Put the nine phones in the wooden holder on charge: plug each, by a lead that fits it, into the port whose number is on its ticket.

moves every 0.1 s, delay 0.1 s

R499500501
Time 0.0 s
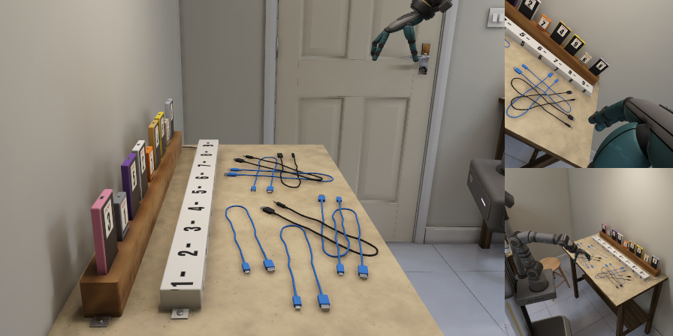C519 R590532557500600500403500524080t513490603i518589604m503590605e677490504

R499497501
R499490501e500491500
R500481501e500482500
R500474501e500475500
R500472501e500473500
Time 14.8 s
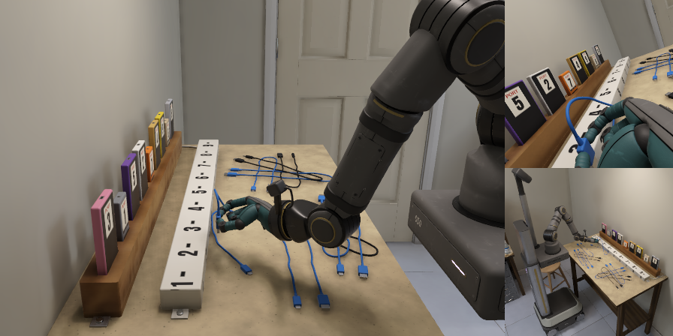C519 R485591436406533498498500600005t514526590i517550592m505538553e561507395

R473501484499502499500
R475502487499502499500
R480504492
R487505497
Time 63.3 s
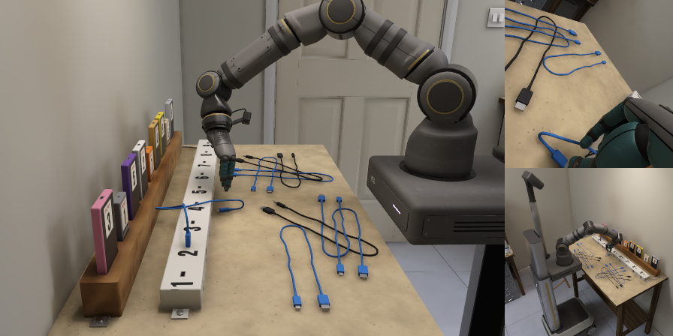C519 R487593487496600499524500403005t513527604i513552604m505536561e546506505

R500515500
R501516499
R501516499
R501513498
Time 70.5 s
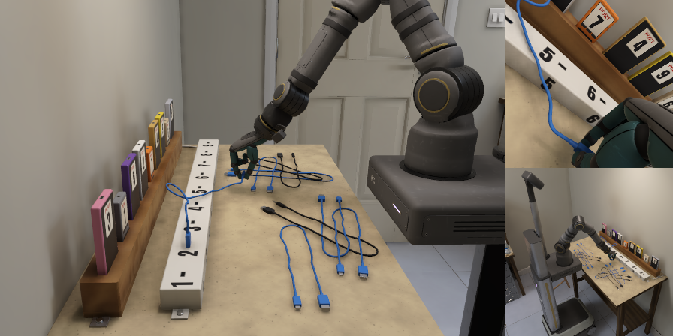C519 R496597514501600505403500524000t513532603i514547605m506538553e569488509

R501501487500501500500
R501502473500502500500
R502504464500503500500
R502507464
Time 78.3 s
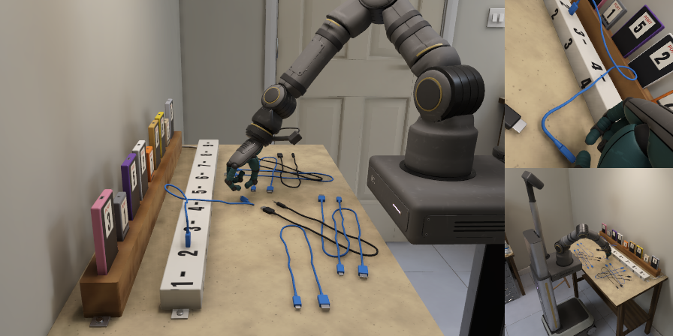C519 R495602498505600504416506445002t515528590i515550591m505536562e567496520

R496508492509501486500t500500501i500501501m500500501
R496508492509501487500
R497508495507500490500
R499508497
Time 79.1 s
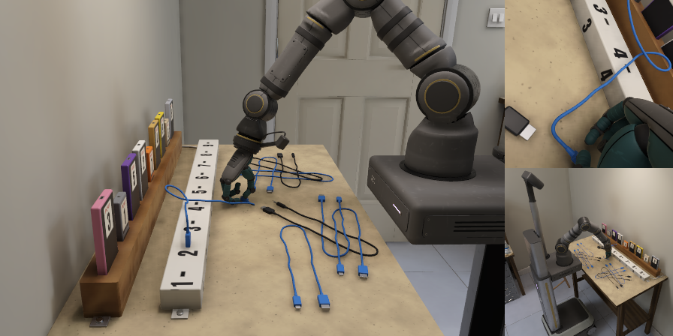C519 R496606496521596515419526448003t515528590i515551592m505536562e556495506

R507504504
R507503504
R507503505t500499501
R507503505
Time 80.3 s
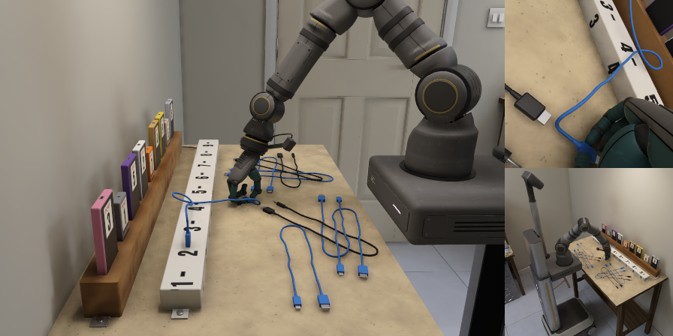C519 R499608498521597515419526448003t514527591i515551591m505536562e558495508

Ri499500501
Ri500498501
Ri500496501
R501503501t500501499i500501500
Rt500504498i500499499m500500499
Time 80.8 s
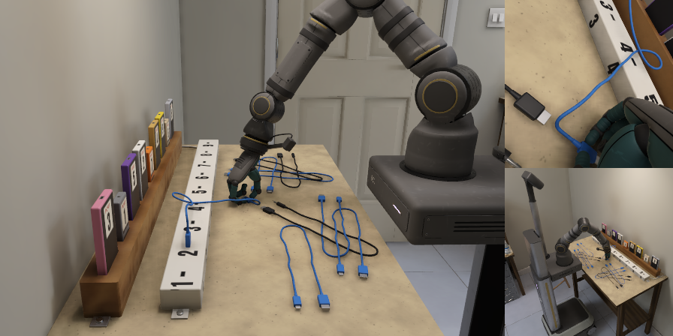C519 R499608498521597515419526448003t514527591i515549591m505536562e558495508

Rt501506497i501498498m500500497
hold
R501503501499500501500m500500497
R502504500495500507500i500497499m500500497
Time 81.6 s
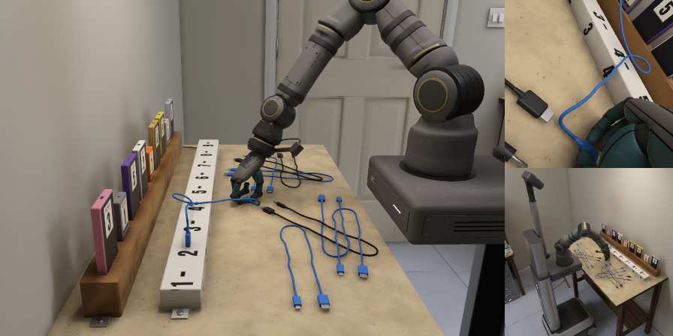C519 R499609498507600506416509446002t515529590i515550590m505536556e563498519

Rt500504499m500500498
R499502500
hold
Rm500501499
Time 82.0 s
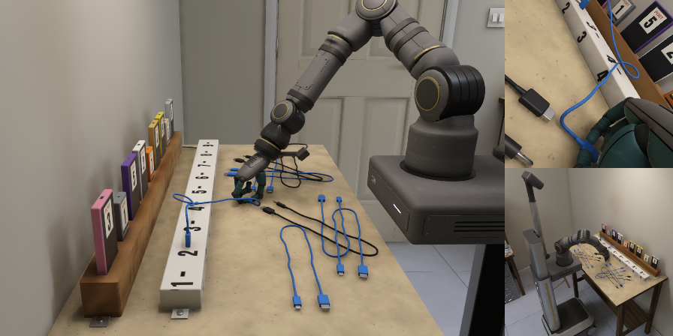C519 R499609498497600500416498446002t515529589i515550590m505536554e570504531

hold
R499502500504500503500
R500502499511500507500
R500501498517500511500
R500501498520501512500e495493492
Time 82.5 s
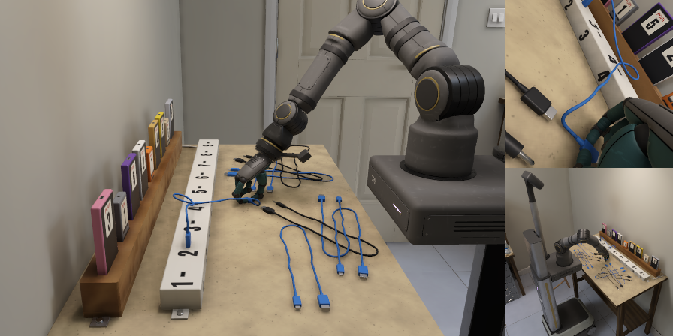C519 R499609498493599507416498446002t515529589i515550590m505537553e571504530

R500501498521501513500
R501501498521501513500
R501501499517500511500
R501501499511500506500
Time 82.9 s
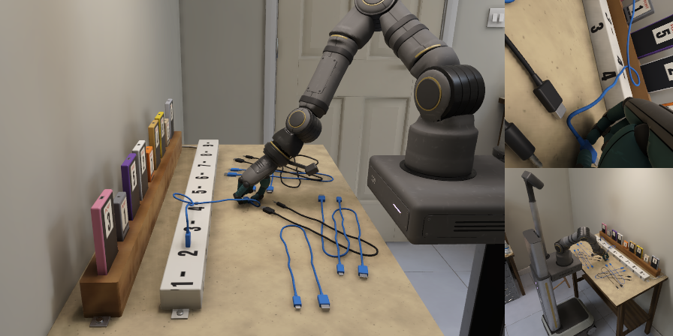C519 R499608498478593529416497446002t514529589i515550590m505537553e569502527

hold
hold
hold
R500500500
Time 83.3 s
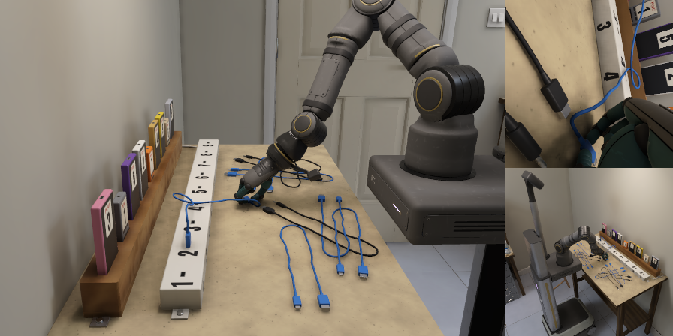C519 R499608498475590535416498446002t514529590i515550591m505537553e567501526

R499491500499501500500t502506498i501494497
R498480500497504499500t502509496i502491495
R496470499492512497500
R495467499486522494500t501510496i502490495
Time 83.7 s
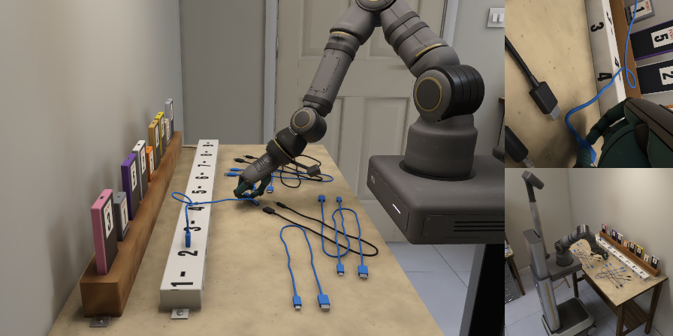C519 R498604498476591534414497448001t515529590i516550591m505537553e568499524

R492467497482528494500m500500499
R491468496481531494500
R490470494482531496500
R489472494484531499500
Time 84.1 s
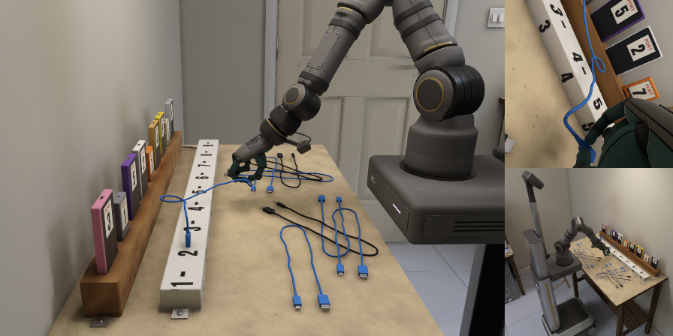C519 R496593497494598519402497483001t515530590i516550591m505537553e572486509

R488473492485531501500
R487473492486532503500e506489473
R487473491487533506500e507492478
R487472490488534509500e507494483
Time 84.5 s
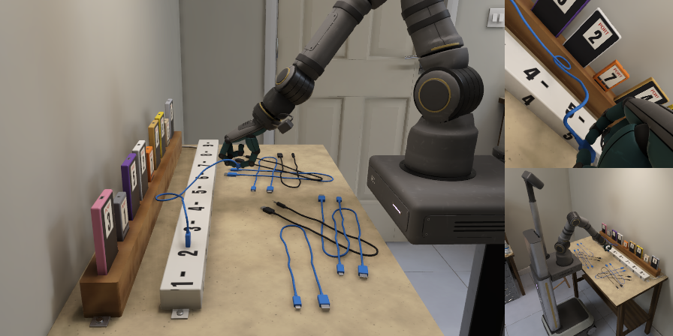C519 R493585494496600505401495515001t515530590i516550591m505537552e574482500

R487472489489535512500
R487471489490535514500
R488472488490534517500
R488471488491532520500
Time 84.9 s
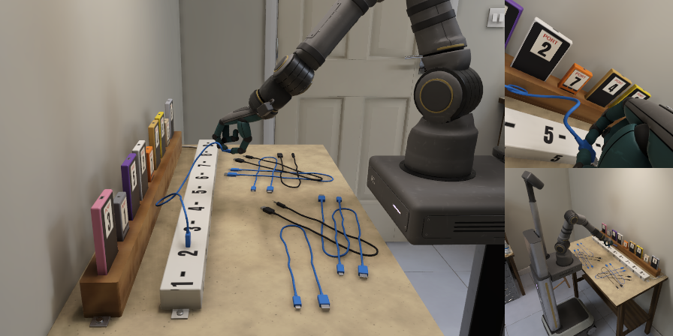C519 R488575490482598497417487554001t515530590i516550591m505537552e576480495

R488472488491530523500
R486472488491529525500
R483474489489526527500
R479477490488524529500
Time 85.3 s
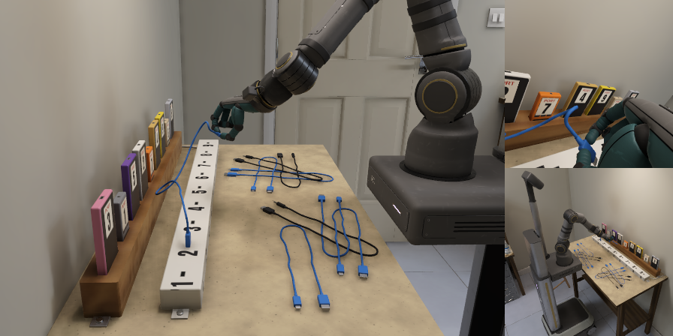C519 R482565485453588497450476583001t515530590i516550591m505537552e574480491

R474484492487522530500
R469489494485519531500
R466495497483517532500
R465498498481514532500e461527511
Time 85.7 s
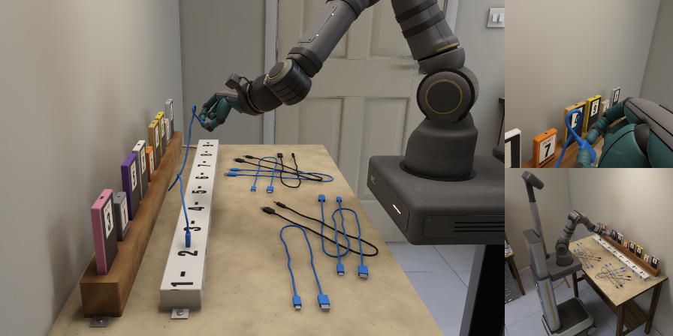C519 R474560483428569498476478594001t515530590i516550591m505537552e567484492

R465503499479512532500e461530511
R467506500479509531500e464531509
R477506500485506522500t501511494e475523505
hold
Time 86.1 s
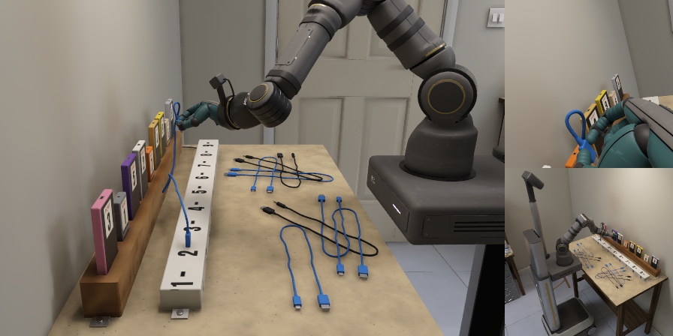C519 R461559482408539497494496600001t515530590i516550591m505537552e554493496

hold
hold
R500500501
hold
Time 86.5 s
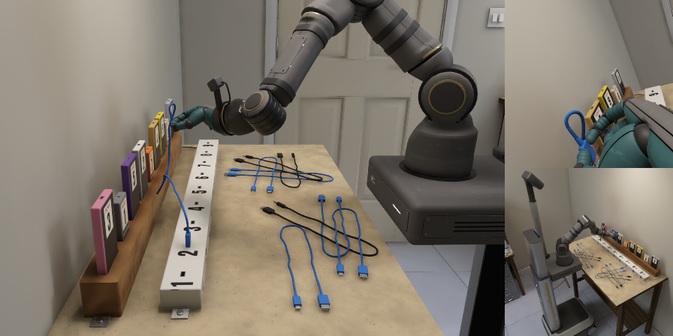C519 R460560482406533496496500600001t514530590i516550591m505537552e551496496

hold
hold
hold
hold
R491500495498501504500t502513493i502488493
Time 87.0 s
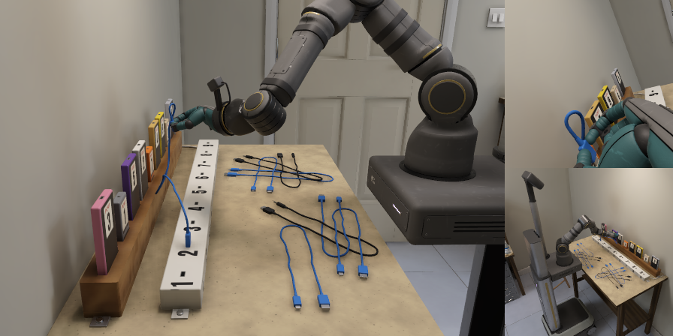C519 R460560482406533496496500600001t514530590i516550591m505537552e551496496

R482500489497502507500t503520488i503482488m500500501
R475501484496503509500t504521486i504480486
R473501483496504510500t504522485
R473501483496504510500
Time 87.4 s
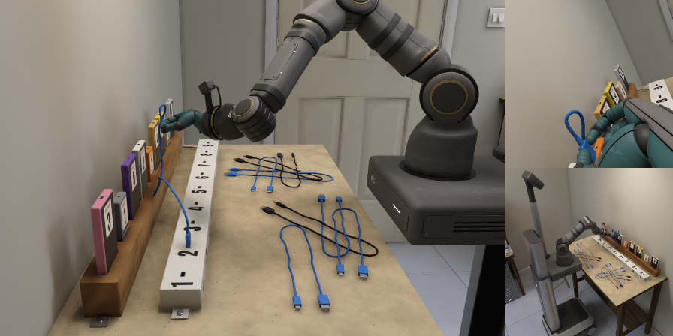C519 R454560478404526498498503600001t514530591i515550592m505537553e547500494

R475502484496503510500m500500499
R479504489498502507500
R484506494
hold
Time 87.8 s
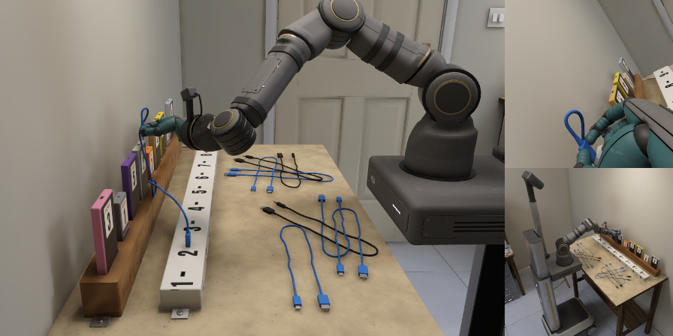C519 R446560473401517501502507600001t514530591i516550592m505537553e540508490

R496503500
hold
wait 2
R500500500502500500500
R500500500504501500500
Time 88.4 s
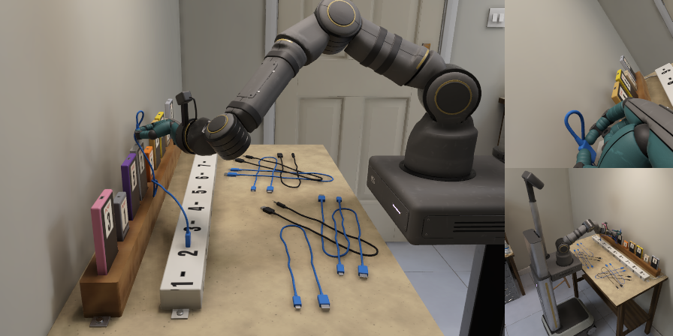C519 R444561473401516501502507600001t514530591i516550592m505537552e539511489

R500501500
R500502501
R500504501
R500504501
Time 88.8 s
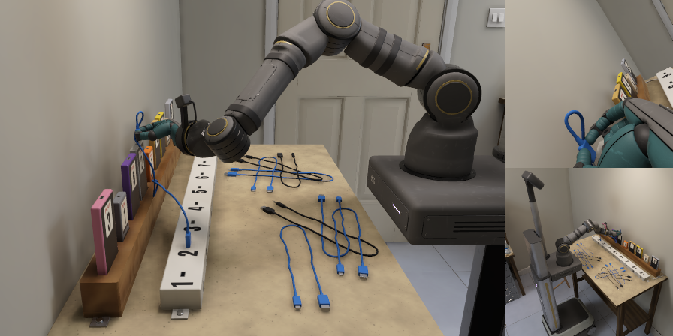C519 R444562473401516502502503600001t514530591i516550592m505537552e538512488

R500504500501500500500
R499503500
hold
R499504501501500500500
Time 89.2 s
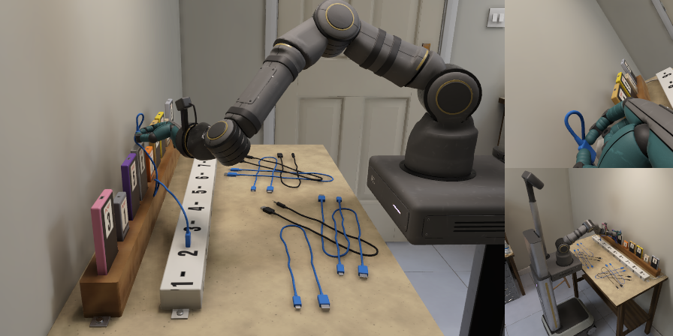C519 R444563473401515502503502600001t515530591i516550592m505537552e538512487

hold
hold
hold
hold
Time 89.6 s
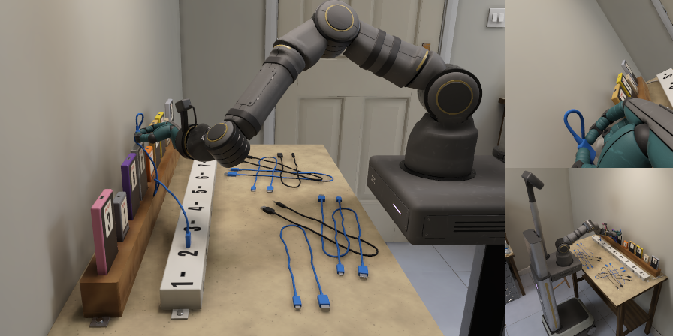C519 R444563473401515502503501600001t516530591i516550592m505537552e538513487

hold
hold
hold
hold
hold
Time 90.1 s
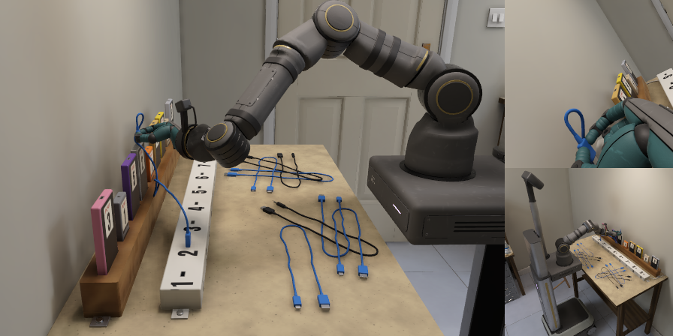C519 R444563473401515502503501600000t516531590i516550592m505537552e538513487

hold
hold
hold
hold
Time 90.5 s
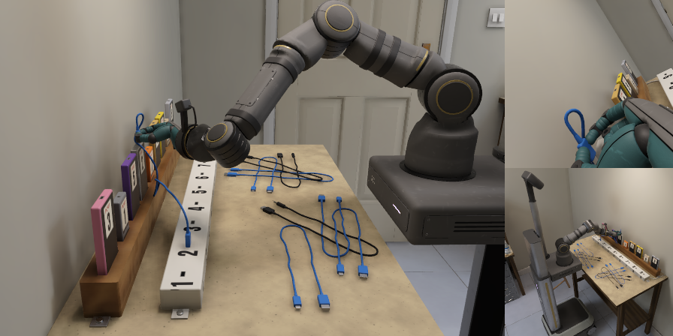C519 R444563473401515502503501600000t516531591i516550592m505537552e538513487

hold
hold
R499499500
R499497500
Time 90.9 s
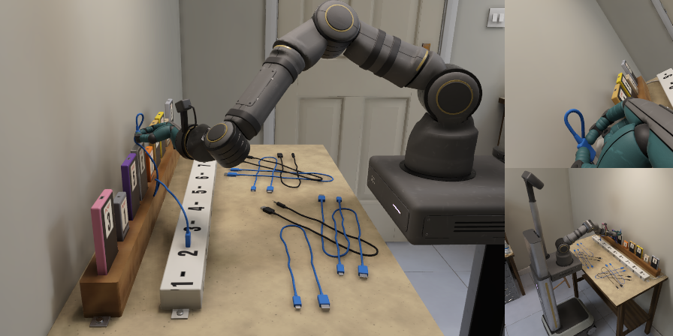C519 R444563473401515502503501600000t516531591i516550592m505537552e538513487

R498495500500498501500t502522484i504479485
R497495501500497503500
hold
hold
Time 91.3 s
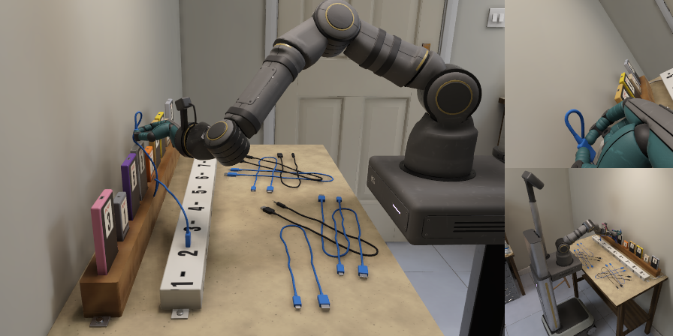C519 R443562473401514500500501600001t516530591i516550592m505537552e538512487

hold
hold
R500499501502498500500
R500500501504497500500
R500501501504497500500
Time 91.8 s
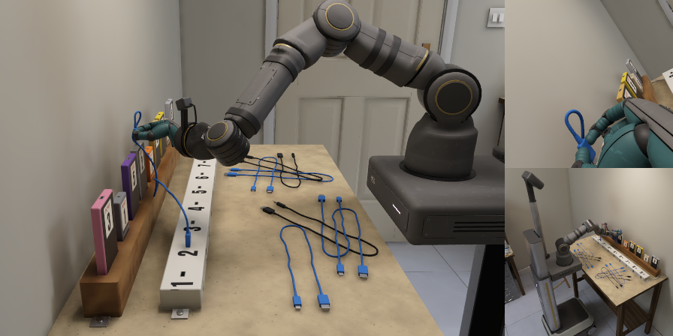C519 R443562473401513499499501600001t516530591i516550592m505537552e538512488

R500503501
R500504501
R500505501
R500504500
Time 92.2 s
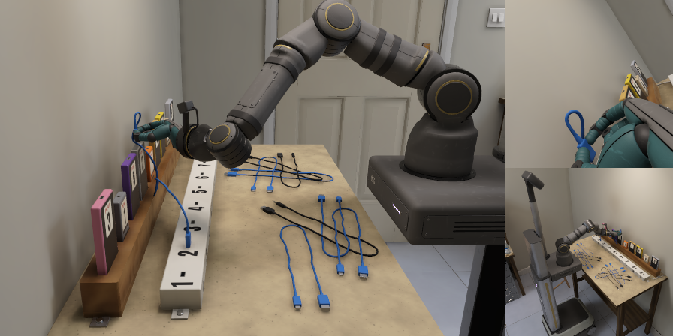C519 R443562473401513497497497600001t516530591i515550592m505537552e538512488

R500503500501500500500
hold
R499503501
hold
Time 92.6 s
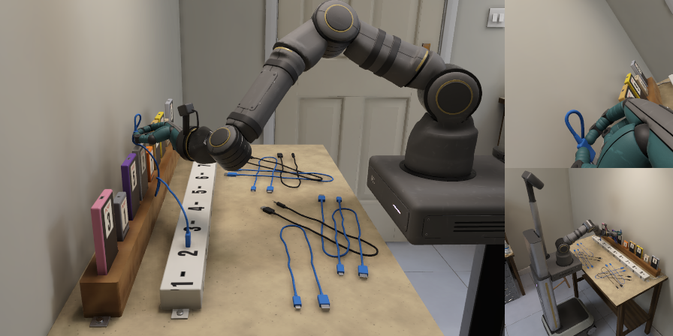C519 R443563473401513497497496600001t516530591i516550592m505537552e538513488

hold
R500503500
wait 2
R500500500
R500498500
R502498501500500500500
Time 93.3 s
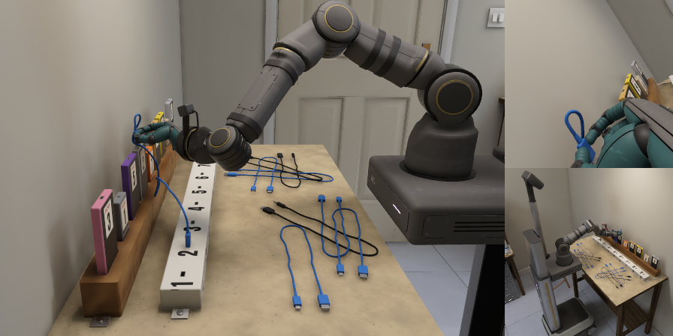C519 R443563473401513497497496600001t516530591i516550592m505537552e538513487

R504498501501500501500
hold
hold
hold
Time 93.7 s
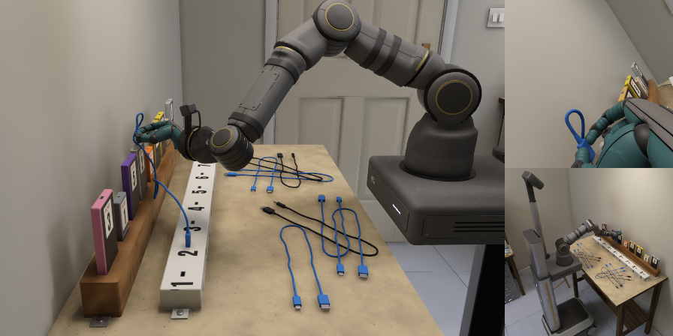C519 R444562473401512497497495600001t516530591i516550592m505537552e538512488

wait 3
R500501501
R500502501
R500502501
R500502500
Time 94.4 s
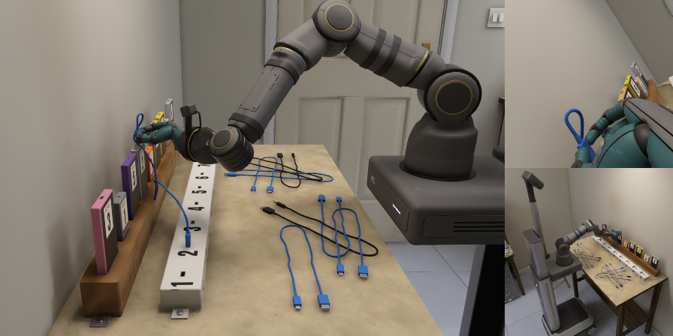C519 R444563473401512497497495600001t516530591i516550592m505537552e538512488

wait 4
R499502500
R499502500501499499500
hold
R499503500
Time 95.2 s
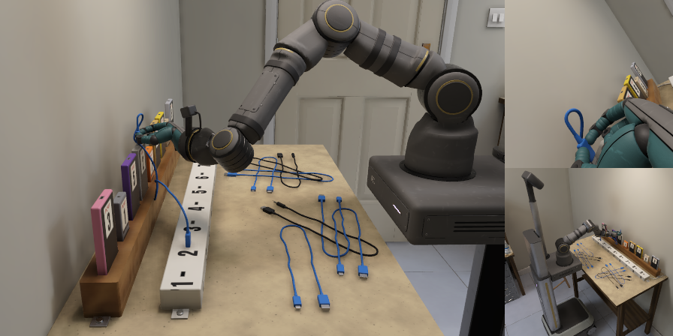C519 R444563473401512497497495600001t516530591i516550592m505537552e538512487

R499503501501500500500
hold
hold
hold
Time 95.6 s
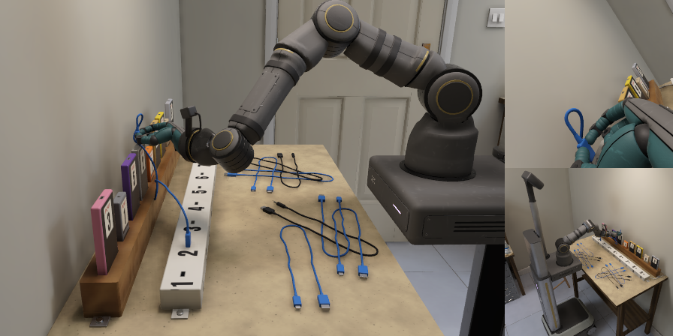C519 R444563473401512497496494600001t516530591i516550592m505537552e538513487

R499503500500500501500
R499503500500501502500
R499504500
hold
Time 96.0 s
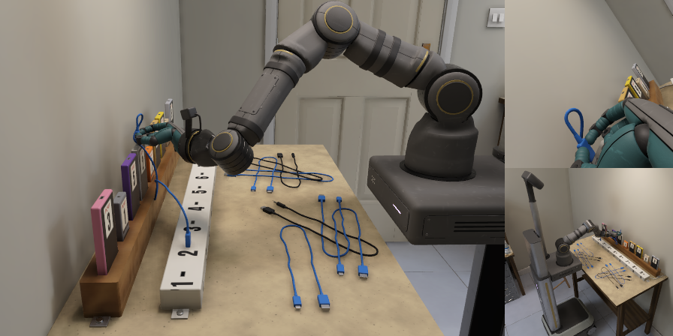C519 R444563473401511498497493600001t516530591i516550592m505537552e538513487

R499505501501500500500
hold
R499506501502500500500
hold
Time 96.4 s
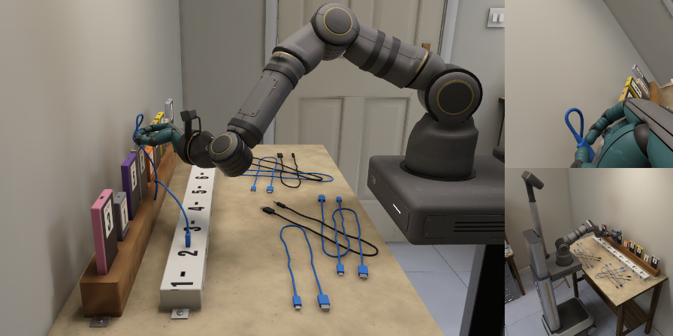C519 R444563473400510498497493600001t517530591i516550592m505537552e537514487

R499506500502499499500
R499507501
hold
R499507501501500499500
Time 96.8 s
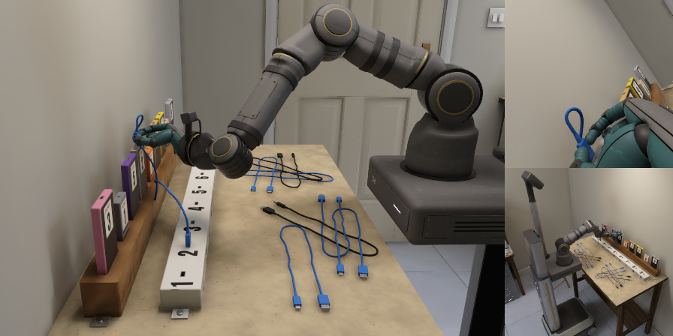C519 R444564473401510497497491599001t517530591i516550592m505537552e537514486

hold
R499507501501500499500
R499507501
R499508501
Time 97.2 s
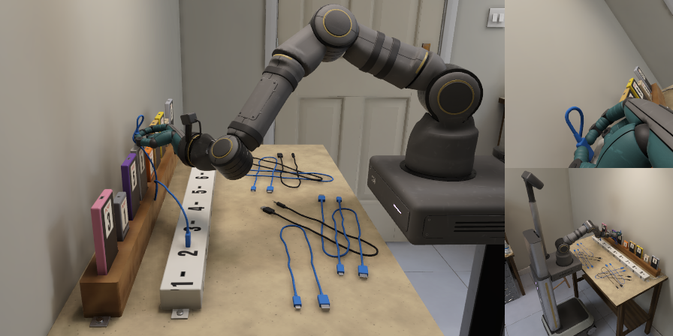C519 R444564473401510498497490599001t518530591i516550592m505537552e537515486

R499508501
hold
hold
hold
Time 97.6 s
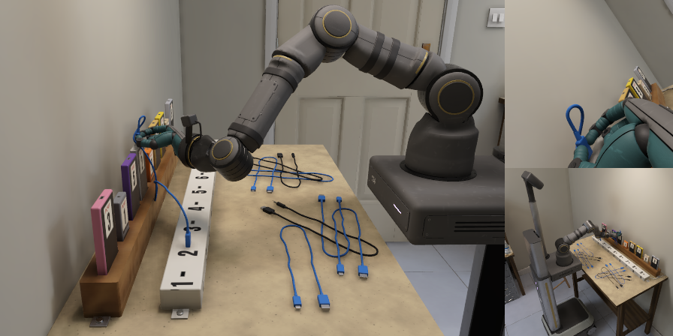C519 R444565473401510498497489599000t518531591i516550592m505537552e537515486

hold
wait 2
R498506501500500497500
R498506501500500495500
R498505501500500493500
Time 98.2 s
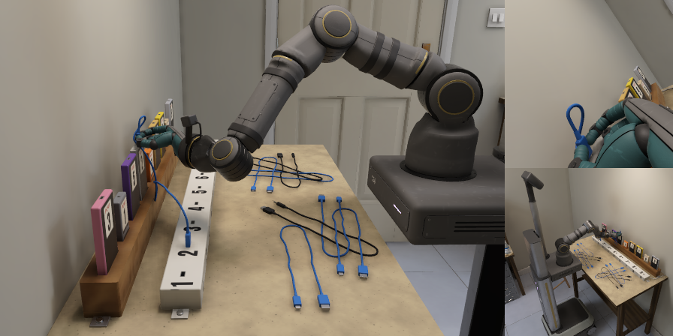C519 R444565473401510498497489599000t518531591i516550592m505537552e537515486

R497506501500500492500
R497506501501500494500
R498507501
R499505501501500498500
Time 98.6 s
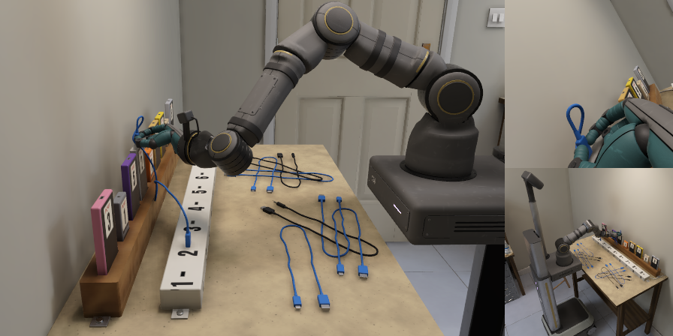C519 R443565473402518498496489599000t518531591i516550592m505537552e537513487

R499505501
R499506501501500499500
hold
hold
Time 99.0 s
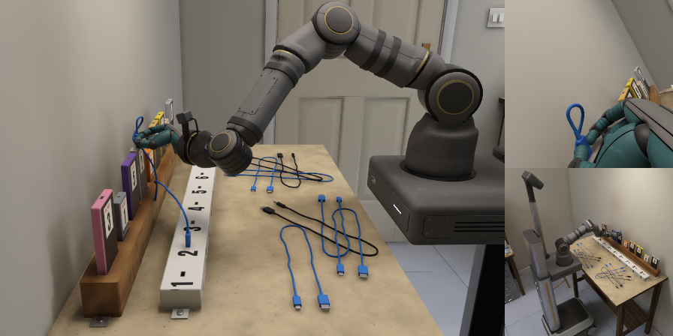C519 R443566473402519498496488599000t518531591i515550592m505537552e537513486

R498507501501500499500
hold
hold
hold
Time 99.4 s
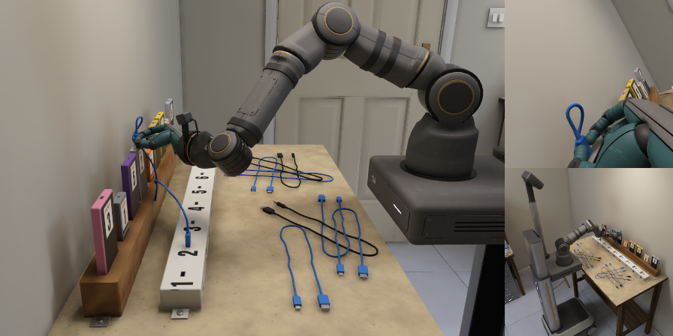C519 R443566473402519498496487599000t519531591i515550592m505537552e537514486

R499503501498500499500t500520487i504480486m500500501
R499499501495500499500t498510494i502490493m500499504
R499497501493500499500t496496499i499503498m500499507e502497508
R501495500493500500500t496490501i499508499m500500507
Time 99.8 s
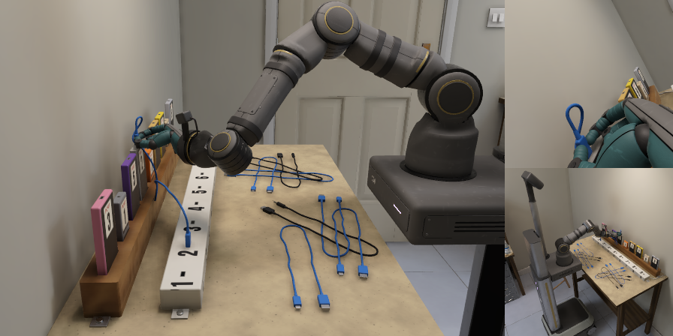C519 R443566473402520498496490599000t518530591i516550592m505537555e538513487

R511494501t496489502i498509500m500500505
R522492501497500500500t498491501m500500504
R533491502498501497500t499497499i500501500
R540490502498503493500t500500499
